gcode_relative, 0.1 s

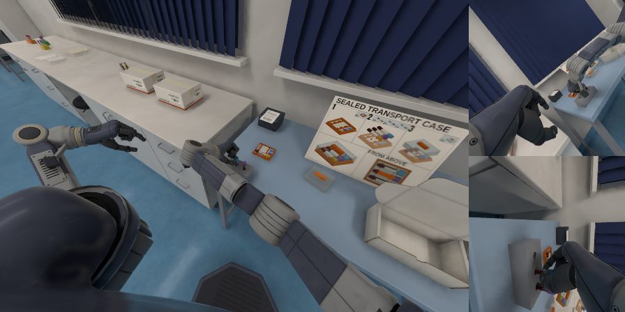R 515 175 69, 17 -65 -74, 97 26 0, 0, tips 15 38 124, 16 60 125, 6 44 72, -10 40 63, -21 39 57. L 363 491 206, 44 -45 -78, -54 56 -62, 23, tips 15 -20 124, 15 -73 125, 6 -43 74, -10 -41 66, -21 -39 60. Base. Head 20 48. Camera 106 31 596, 62 23 -75, 35 -94 0

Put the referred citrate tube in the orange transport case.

T1 M100 (ring) 0.0 -0.1 -0.9
T2 G91 G1 X0.0 Y0.0 Z0.0 A0.0 B0.0 C0.0 S23.2
